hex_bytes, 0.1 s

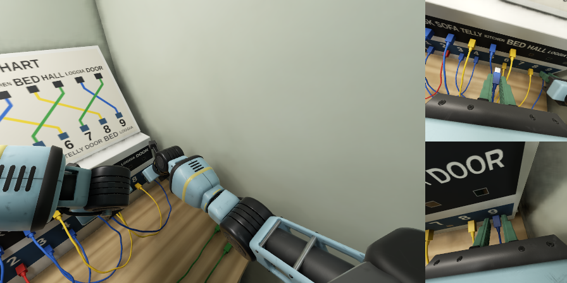R -248 516 523, -55 74 39, 59 1 81, 25. L -300 407 301, -54 75 39, 59 1 81, 15. Base. Head -22 34. Camera 603, 0 56 83, 100 0 0

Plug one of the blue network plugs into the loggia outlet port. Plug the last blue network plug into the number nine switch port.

8307FF720800800800C5E800800800800800800FFF800800800800800
